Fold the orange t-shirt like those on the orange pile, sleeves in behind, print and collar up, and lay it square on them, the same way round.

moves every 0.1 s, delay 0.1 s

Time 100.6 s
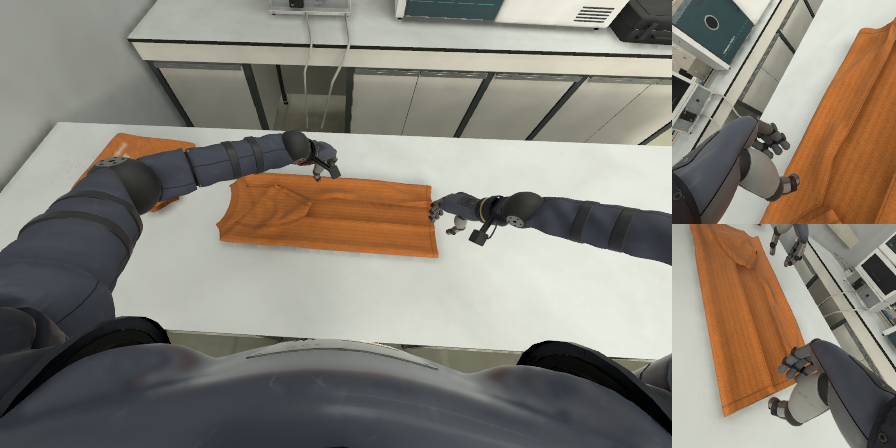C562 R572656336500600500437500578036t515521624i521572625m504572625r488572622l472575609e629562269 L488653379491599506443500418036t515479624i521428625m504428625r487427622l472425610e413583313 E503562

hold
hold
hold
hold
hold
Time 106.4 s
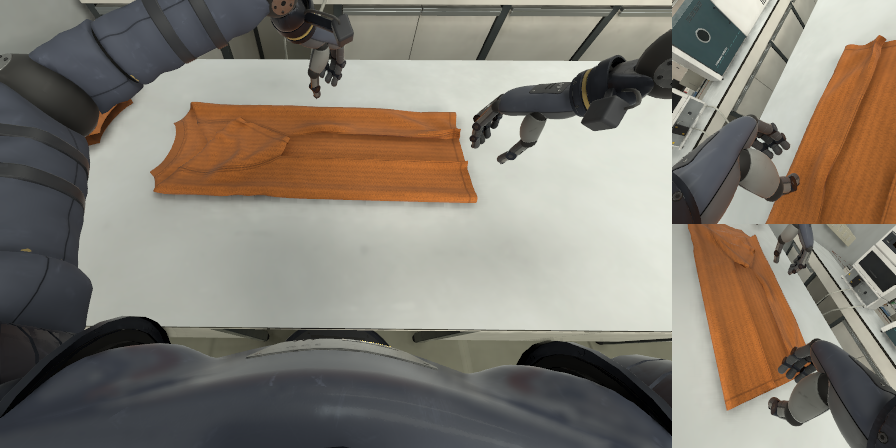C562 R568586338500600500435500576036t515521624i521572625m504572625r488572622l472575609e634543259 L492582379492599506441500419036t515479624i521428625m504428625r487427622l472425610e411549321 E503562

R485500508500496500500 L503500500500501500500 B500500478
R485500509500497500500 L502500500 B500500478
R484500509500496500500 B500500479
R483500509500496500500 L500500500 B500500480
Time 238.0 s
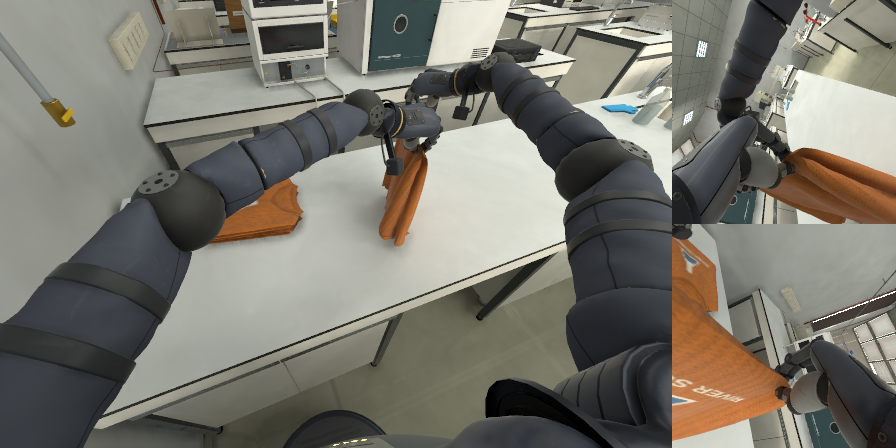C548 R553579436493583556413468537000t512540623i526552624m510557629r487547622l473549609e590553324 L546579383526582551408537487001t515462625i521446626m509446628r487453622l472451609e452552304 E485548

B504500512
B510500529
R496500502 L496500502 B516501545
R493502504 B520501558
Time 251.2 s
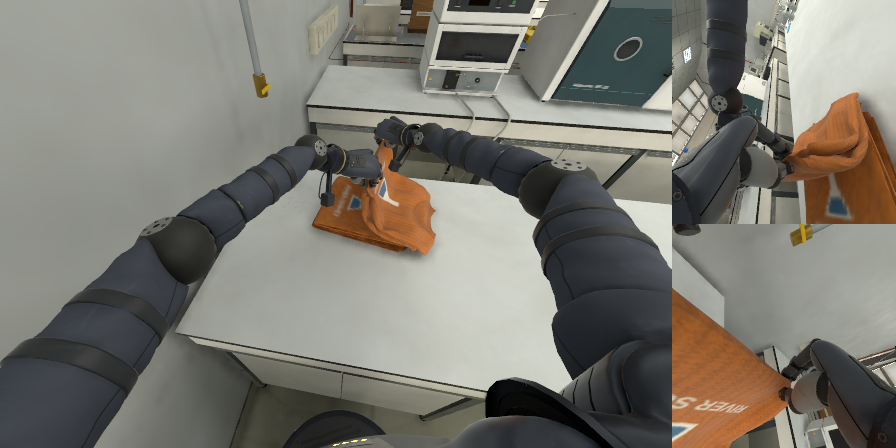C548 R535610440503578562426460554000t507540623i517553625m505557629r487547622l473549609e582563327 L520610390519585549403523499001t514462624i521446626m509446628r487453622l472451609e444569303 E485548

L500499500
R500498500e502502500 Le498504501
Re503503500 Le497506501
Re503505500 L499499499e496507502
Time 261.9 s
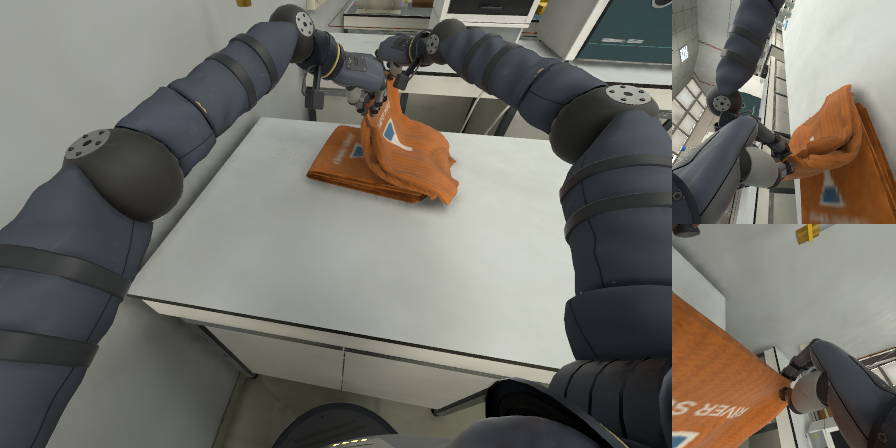C548 R530561443504578563427459555000t506540623i517553625m505557629r487547622l473549609e579538328 L515561392517586549402521498001t514462624i521446626m509446628r487453622l472451609e444539304 E485548

R489510505 L488510504500500501500
R489512504501501501500 L489512504500500502500
R489512505 L489512504
R488513504 L489512504500499501500
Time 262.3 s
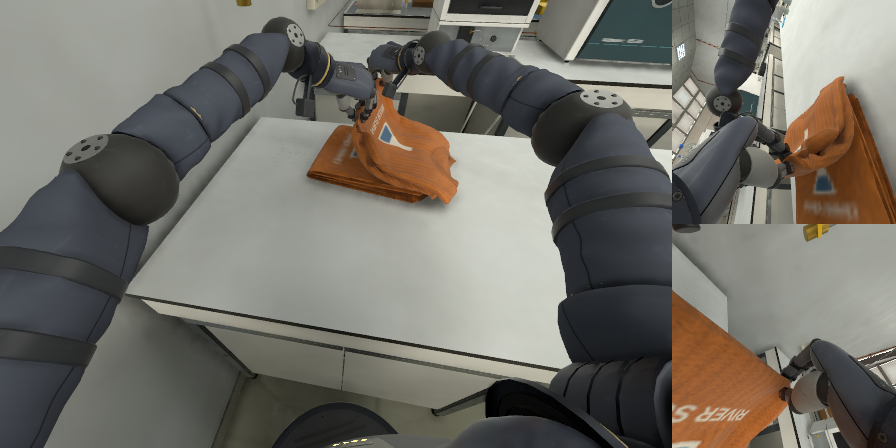C548 R526566445504577563428458555000t506540623i517553625m505557629r487547622l473549609e576540330 L510566394516586549402519498001t514462624i521446626m509446628r487453622l472451609e443541305 E485548

R488514504501501500500 L488513504500499501500
R488513504 L488513504500500502500
R489513504 L488513503
R489513504 L490513503500499501500
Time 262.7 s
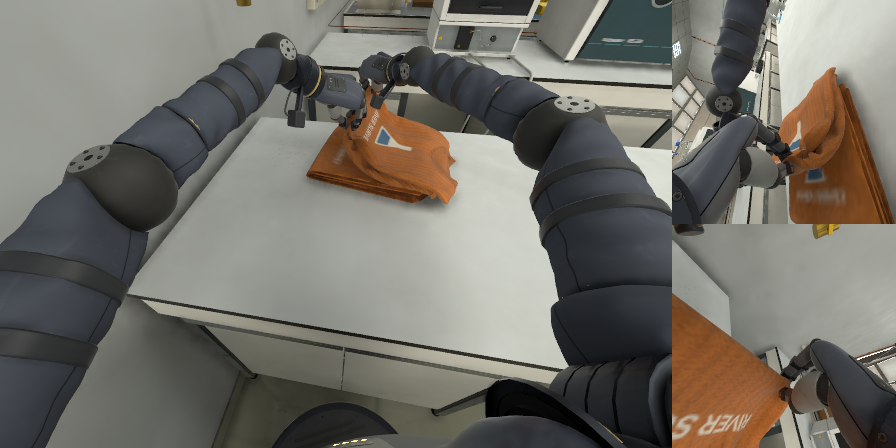C548 R521572447504577564429458556000t506540623i517553625m505557629r487547622l473549609e571543331 L505572396514586549402517498001t514462624i521446626m509446628r487453622l472451609e441544305 E485548

R490513504501501500500 L489513503500499501500
R489513504 L489512503
R490513503 L489512503500500501500
R490512503501501501500 L490512503
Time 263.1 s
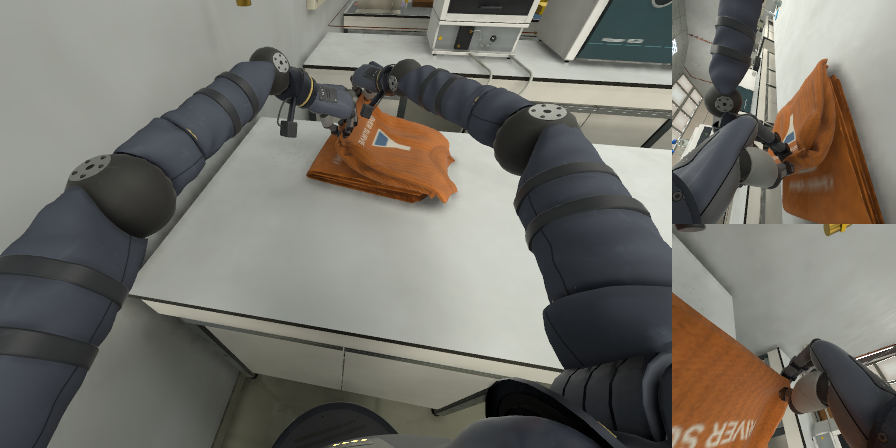C548 R516577448505576565429457556000t506540623i517553625m505557629r487547622l473549609e566546333 L500577398513586549401516497001t514462624i521446626m509446628r487453622l472451609e439547305 E485548

R492511503 L491512502500499501500
R491511502 L492511502500499502500
R492510502 L493510501
R493510502 L494509501
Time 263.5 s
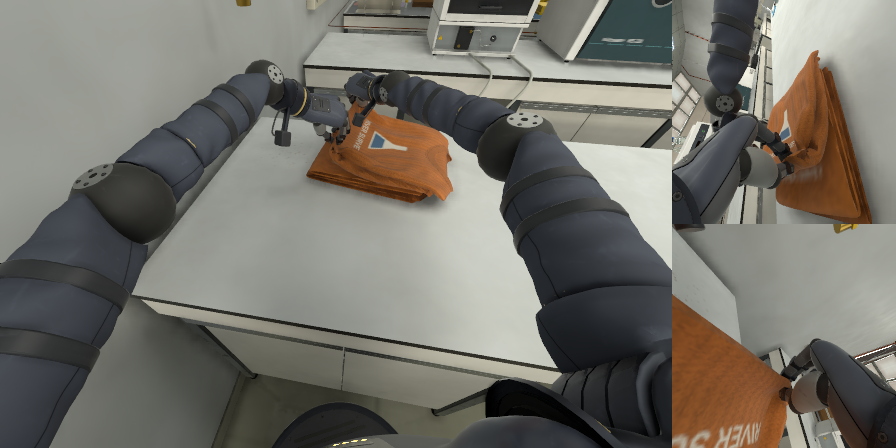C548 R512583450505576565430456556000t506540623i517553625m505557629r487547622l473549609e561549334 L496583399511587549401514496001t514462624i521446626m509446628r487453622l472451609e438550305 E485548

R494509502 L494508501
R495507501 L494507501500500501500
R497504500501501500500
hold
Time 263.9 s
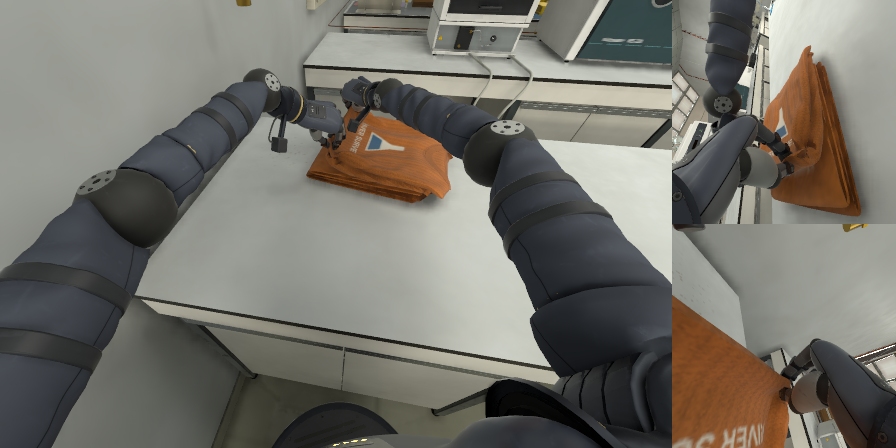C548 R510586450505576565430456556000t506540623i517553625m505557629r487547622l473549609e557552334 L494586400510587549401513496001t514462624i521446626m509446628r487453622l472451609e437552305 E485548

R500499500500500500500
hold
hold
hold
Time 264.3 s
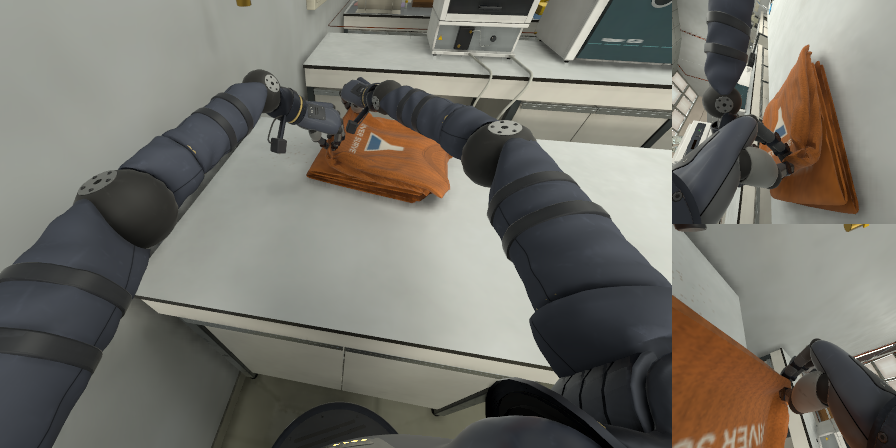C548 R509587450505575566430456556000t506540623i517553625m505557629r487547622l473549609e557552334 L494587400510587549401513496001t514462624i521446626m509446628r487453622l472451609e437552305 E485548

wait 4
L499500500
R498501500 L497501500
R496502501 L496503501
R494504501 L494504502
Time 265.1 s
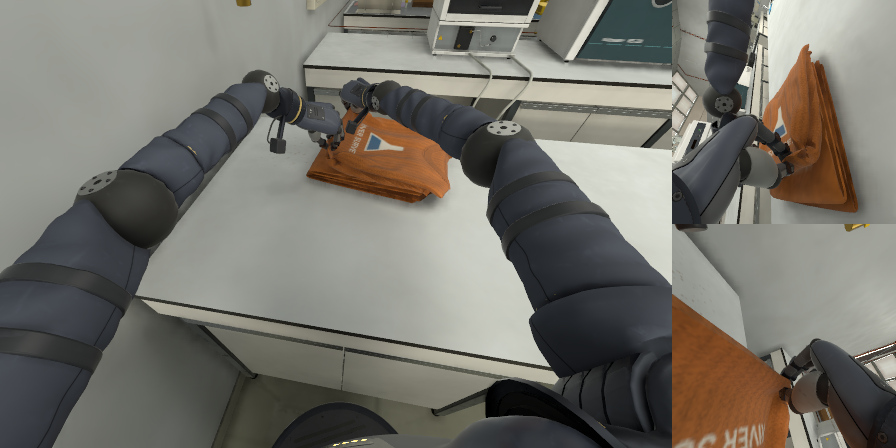C548 R509587450505575565430456556000t506540623i517553625m505557629r487547622l473549609e557552334 L493587400510587549401513496001t514462624i521446626m509446628r487453622l472451609e437552305 E485548

R493505502 L493504502500500499500
R492505502 L493505502
R492505502 L492506502
R493507502501500500500 L493506501
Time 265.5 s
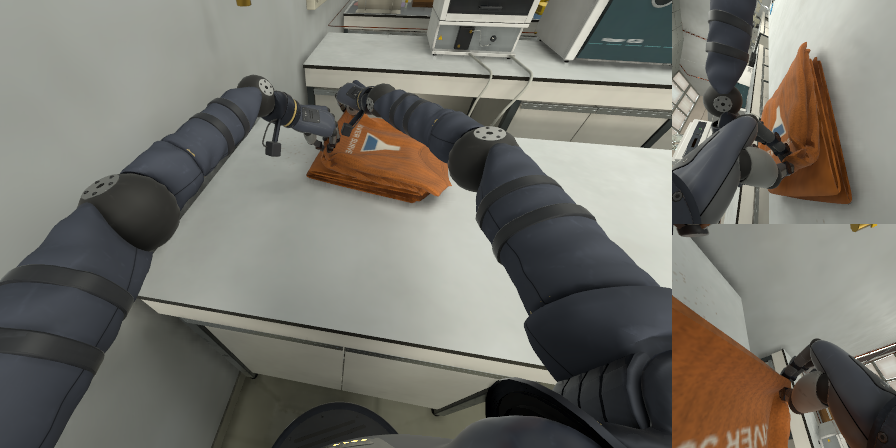C548 R506589451505575565430456556000t506540623i517553625m505557629r487547622l473549609e553554334 L490589401511587549401514496001t514462624i521446626m509446628r487453622l472451609e437553305 E485548

R493507502 L493506501500500499500
R493507502 L493507502
R493508502 L493508502500499500500
R494508501 L495508502
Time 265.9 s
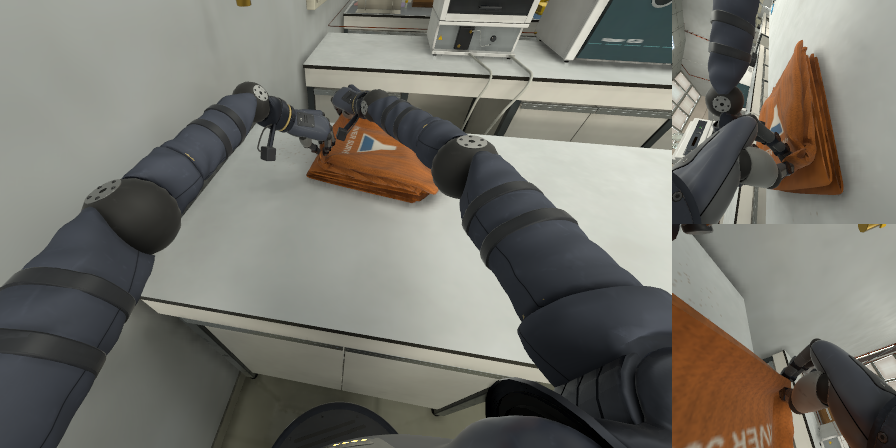C548 R503592452505575566430455556000t506540623i517553625m505557629r487547622l473549609e547557334 L488592402511587549401515496001t514462624i521446626m509446628r487453622l472451609e437555305 E485548

R495508501 L495508501
R496507501501501501500 L496508501
R496508501e483505498 L495508501500500501500
R497508500e483505498 L497507501
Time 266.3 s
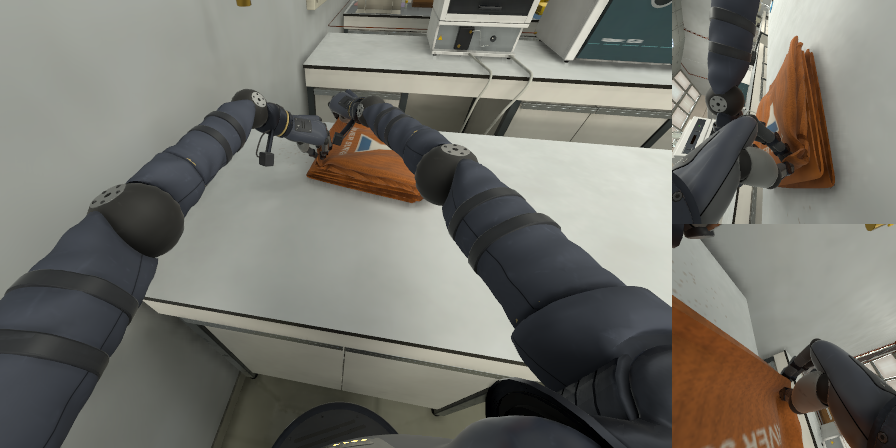C548 R501596453505575566431454556000t506541623i517553625m505557629r487547622l473549609e541560333 L486596403511587549401515496001t514462624i521446626m509446628r487453622l472451609e437557305 E485548

R497507499e487505498 L498506501
R499506500e494502499
Re497501500 L499503500
hold
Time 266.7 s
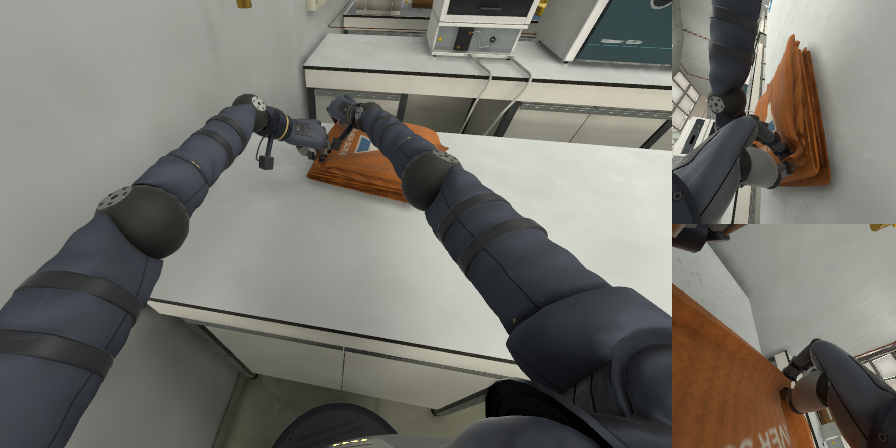C548 R500598453505574567431454556000t505541622i517553625m505557629r487547622l473549609e536562333 L485597403511587549401514496001t514462624i521447626m509446628r487453622l472451609e438557305 E485548

L499503501
hold
hold
R500499501t513532484m500482491 L499501501t506464481m496514492l500499500
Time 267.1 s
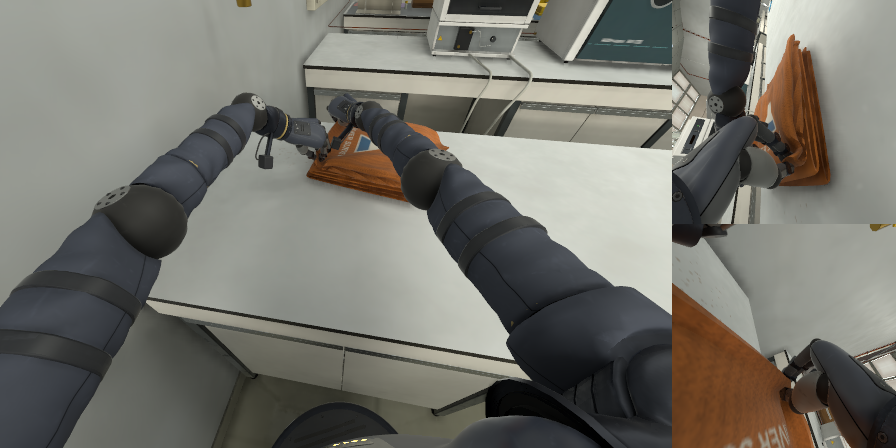C548 R500598453505574567431454556000t505541622i517553625m505557629r487547622l473549609e535562333 L485597403511586549401514496001t514462624i521446626m509446628r487453622l472451609e438557305 E485548

R500497502t512520491i503490495m499488493r500507501l498507502e496496500 L499500501t504476489i499511494m495508494r499493501l499494501
R500496501t510496500i504510500m498505496r499519501l496518502 L499500501t502501499i500492499m495492498r499483501l498483501
R499497501t509478502i502519501m496517497r499524500l500526500 L498500501t502519500i501481500m498485498r499474500l499475501
R499497500t509475502i501519500m499517497r500523499 L497499501t502523501i501483500m499479499r500480500l501477499
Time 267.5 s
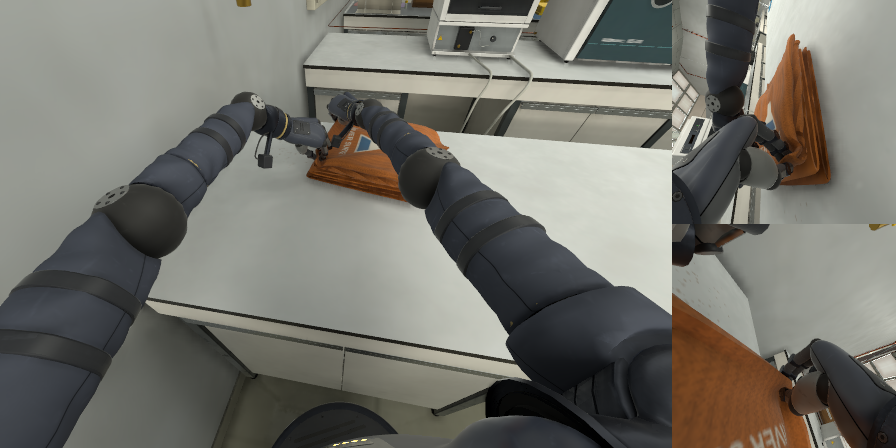C548 R500597453505575566431455557005t509539622i520558625m505560627r486558623l470560611e534561332 L485597403510587549401514496006t513462624i520442625m504441626r487443622l470441611e438557305 E485548

R499497500t505476501i501517500m499515498r502513498l502512499 Lt501522500i501480499m500485499r502488499
Rt504482500i501508500m500507499r501507499l501506499 L498498500t500509500i500486499r501493499l502494499
R501500500t503485500i500503500m500502500 L498499501t500501500i500489499m500499500
R501500500 L498499501i500499500r500498500
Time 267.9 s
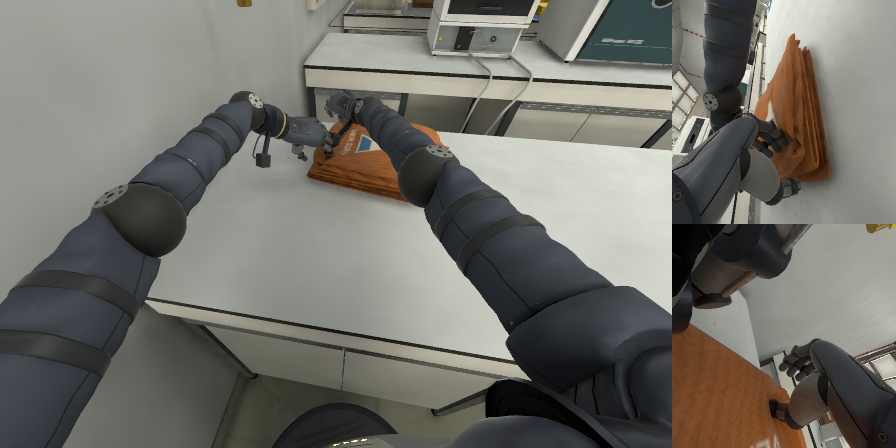C548 R500595453505574567431454556044t515518623i521577625m504577625r487576621l472578609e534560332 L483597403510587549401514496048t515484624i521420625m504423625r488425621l472422610e438557305 E485548

R501500500 L499499501i500505501
R501500500 L498499501
R501500500t502494501 L498499501
R501500500t502496501 L497499501
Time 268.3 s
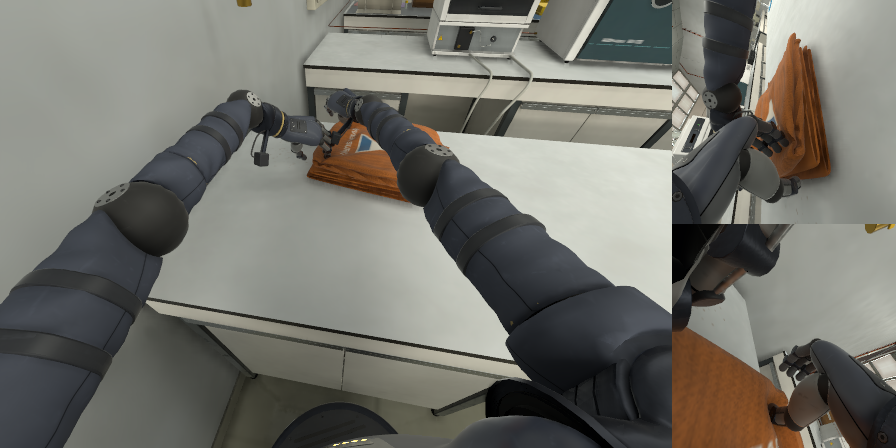C548 R500595453505574567431454556049t516512623i521576625m504576625r487577621l472579609e533560332 L483596403510587549401514496044t515483625i521423625m504424626r488424621l473422610e439556305 E485548

R500500500t501498501 Li500501500
R500499500 L498499501
R500499500t500499501 L497499501
R500498500t500500501 L497499501
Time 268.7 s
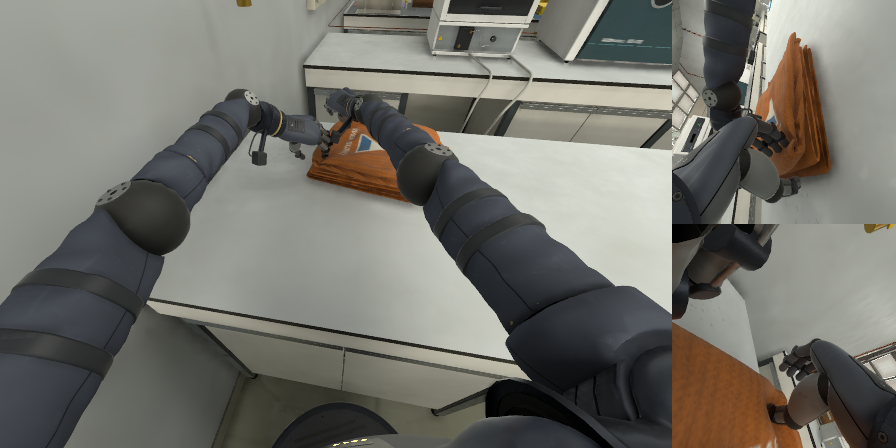C548 R500594453505575566431454557049t516513624i521576625m504576625r487577621l472579609e533559332 L482596404510587549401514496044t515483625i521424625m504424626r488424621l473422610e440556305 E485548

R500498500t499501501 L498499500
Rt499501500 L499499500
Rt499502500
Rt499502499
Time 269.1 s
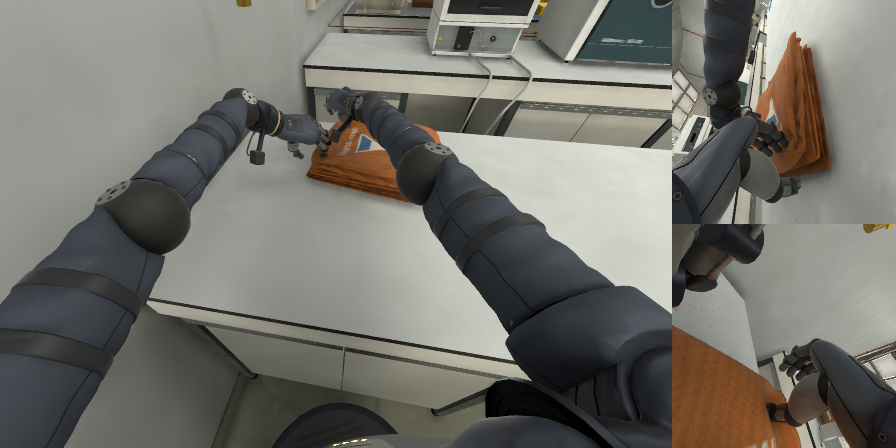C548 R500594453505575566431455557047t516514625i521576625m504576625r487577621l472579609e533559332 L481596404510587549401514496044t515483625i521424625m504424626r488424621l473422610e440555305 E485548

Rt499502499
R500498500e507500502 L501499500
R500492500t500501500e521498503 L500494499
R502487498 L500489498
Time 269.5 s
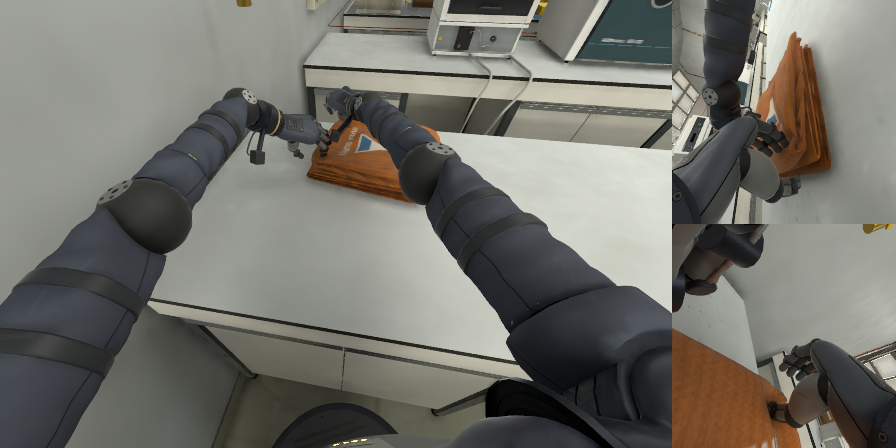C548 R500593453505575566431454557045t515517624i521576625m504576625r487577621l472579609e534559332 L481595404510587549401514496044t515483625i521424625m504424626r488424621l473422610e441555305 E485548

R504484497 L500486498
R504483496 L500484498
R505482495 L500485497e490491500
R506483494 L500485497
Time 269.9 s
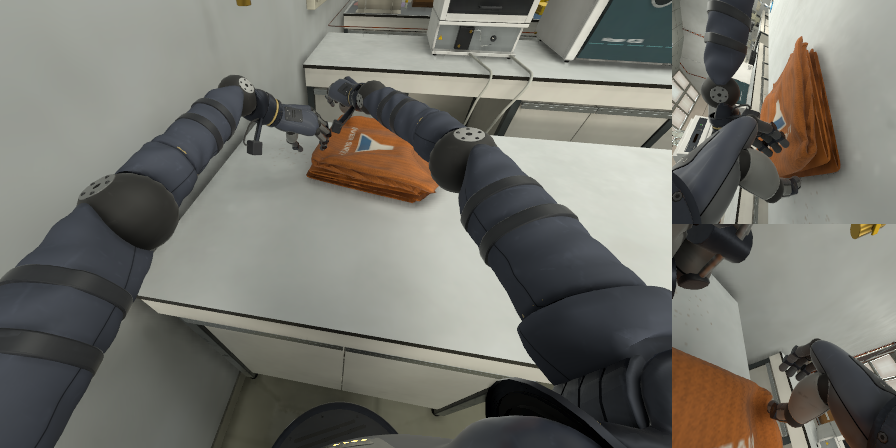C548 R501586452505574567431454556044t515517624i521576625m504576625r487577621l472579609e545554334 L481589403510587549401514496044t515483625i521424625m504424626r488424621l473422610e437553305 E485548

R508485494498499500500 L500486497
R510486493497499499500 L501487496
R514485492496499499500 L500488496499500500500
R516485491496498499500 L501488495
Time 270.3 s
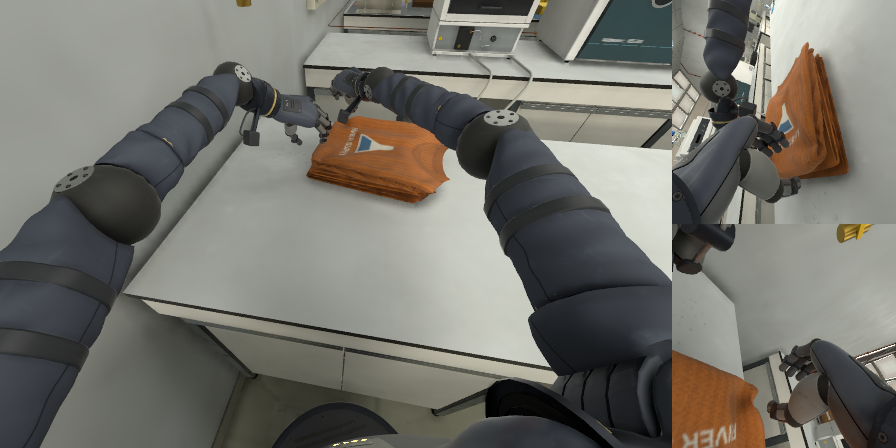C548 R505580449505576565430457557044t515517624i521576625m504576625r487577621l472579609e554548334 L481583402510587549401514496044t515483625i521424625m504424626r488424621l473422610e433550305 E485548

R519486490496498499500 L502488494499500500500
R523486490496498499500 L502488494499500500500
R525487489496498499500 L502489494499500500500
R527488488496498499500 L503489494499500500500
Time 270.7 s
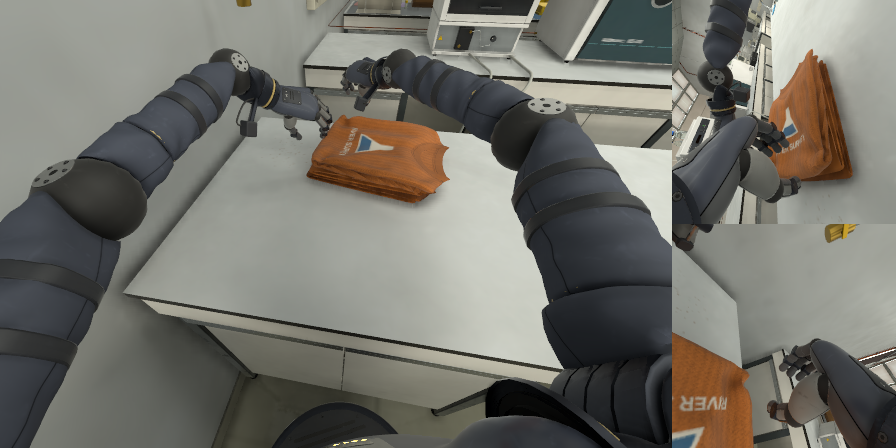C548 R514574445505580560428461557044t515517624i521576625m504576625r487577621l472579609e565544333 L482578399510588547401514495044t515483625i521424625m504424626r488424621l473422610e430548304 E485548

R528488487496498499500 L503490494499500500500
R529489487496498499500 L503490493499501500500
R529490487496499499500 L503491493498501500500
R529491487495499499500 L503491494
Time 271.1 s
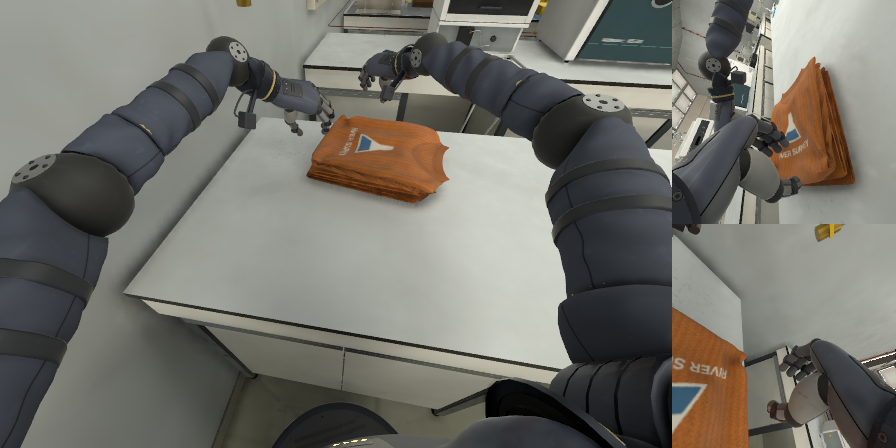C548 R526569440505583556426465557044t515517624i521576625m504576625r487577621l472579609e577541330 L483574397510588546401514496044t515483625i521424625m504424626r488424621l473422610e428546304 E485548

R528492487495498499500 L503491494
R527492487495498499500 L502491493499500500500
R526493487496499499500 L502492493
R525493486496499499500 L503493493498500500500e498492500
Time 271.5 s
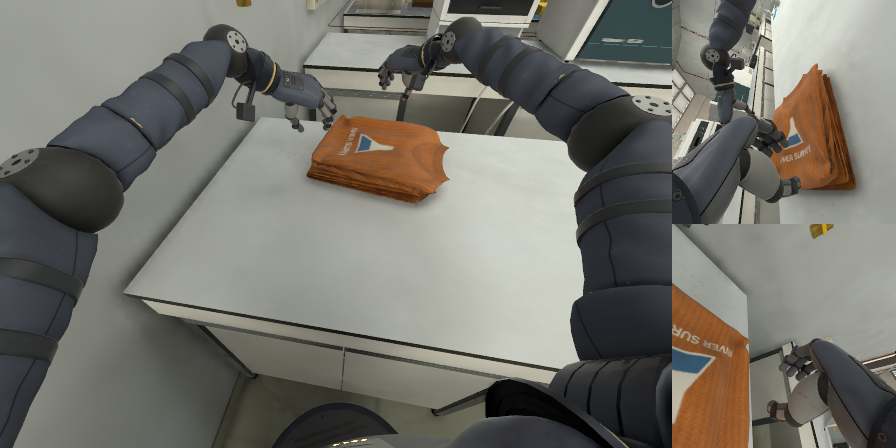C548 R538565434505586550424471558044t515517624i521576625m504576625r487577621l472579609e586540326 L484570394510589544401514496044t515483625i521424625m504424626r488424621l473422610e426544303 E485548

R525494486495499499500 L504493494
R524493487495500499500 L504492494499500499500
R524494487496500499500 L504493494499500499500
R523494487496499499500 L503493494498500500500
